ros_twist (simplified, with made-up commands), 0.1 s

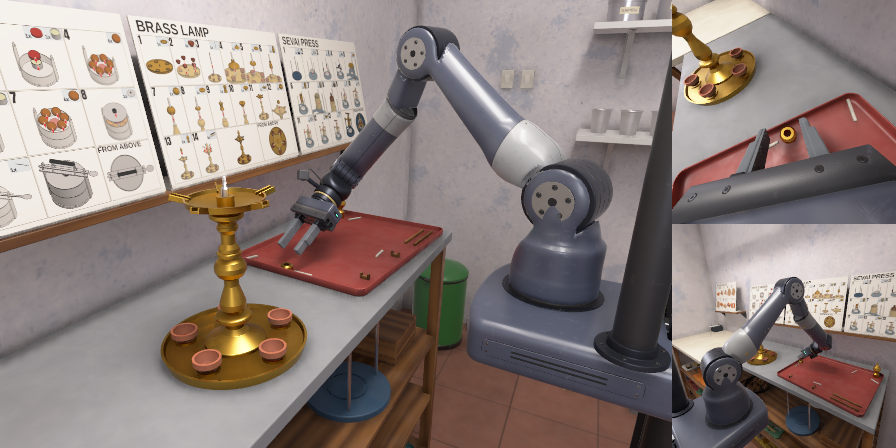R 587 56 61, 18 77 -61, 98 -22 1, 45. Base. Camera 1 829 427, 49 -81 -31, -85 -52 0

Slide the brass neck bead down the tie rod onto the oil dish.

twist: {linear: {x: 0.004, y: 0.011, z: -0.009}, angular: {x: 0.00, y: 0.00, z: -0.04}}
gripper: {position: 0.045}
cmd_vel: {linear: {x: 0.000, y: 0.000}, angular: {z: 0.00}}
